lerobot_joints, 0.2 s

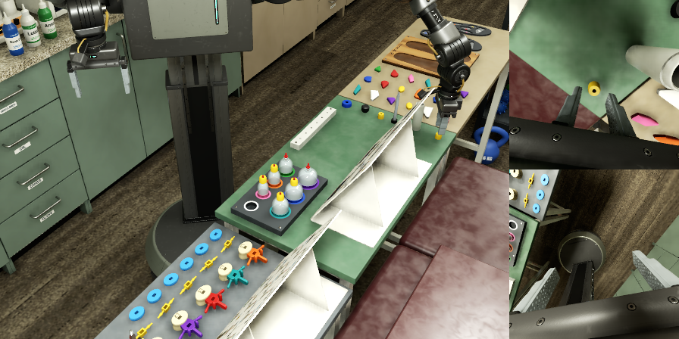R joints 130 37 -106 140 -71 27 -167, 364 -230 382, 0 0 -100, 0 -100 0, 110. L joints 84 91 -137 68 -39 17 -26, 200 776 45, -1 0 -100, -98 20 1, 37. Torso joints 809. Base. Camera 1623 23 1125, -77 8 -64, 12 99 -2
{"right_j1.pos": 129.8, "right_j2.pos": 37.3, "right_j3.pos": -105.8, "right_j4.pos": 140.5, "right_j5.pos": -71.2, "right_j6.pos": 26.8, "right_j7.pos": -166.8, "right_grip.pos": 100, "left_j1.pos": 84.3, "left_j2.pos": 90.6, "left_j3.pos": -137.1, "left_j4.pos": 68.5, "left_j5.pos": -39.5, "left_j6.pos": 17.0, "left_j7.pos": -25.7, "left_grip.pos": 33, "t1.pos": 809.5, "forward.pos": 0.0, "left.pos": 0.0, "turn_left.pos": 0.0}

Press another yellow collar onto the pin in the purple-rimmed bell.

{"right_j1.pos": 129.8, "right_j2.pos": 37.3, "right_j3.pos": -105.8, "right_j4.pos": 140.4, "right_j5.pos": -71.2, "right_j6.pos": 26.8, "right_j7.pos": -166.9, "right_grip.pos": 100, "left_j1.pos": 83.5, "left_j2.pos": 90.0, "left_j3.pos": -137.9, "left_j4.pos": 68.3, "left_j5.pos": -38.0, "left_j6.pos": 17.4, "left_j7.pos": -24.7, "left_grip.pos": 33, "t1.pos": 809.4, "forward.pos": 0.0, "left.pos": 0.2, "turn_left.pos": 0.0}
